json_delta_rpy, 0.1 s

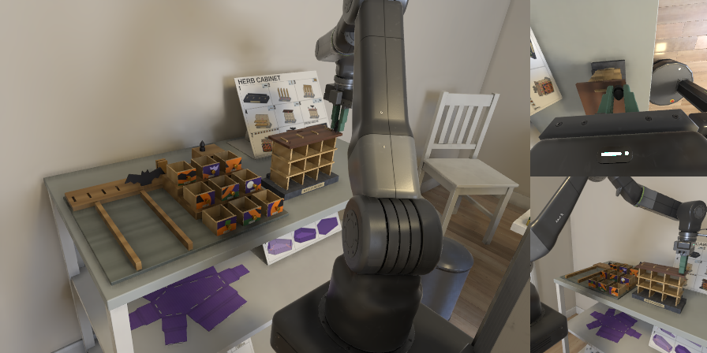R 521 -422 192, 0 1 -100, -100 0 0, 17. Base. Camera -162 448 547, 68 -58 -45, -62 -78 7

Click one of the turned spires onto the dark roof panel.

{"arm": {"position": {"x": -0.4, "y": 0.3, "z": -3.4}, "grip": 0.00}}
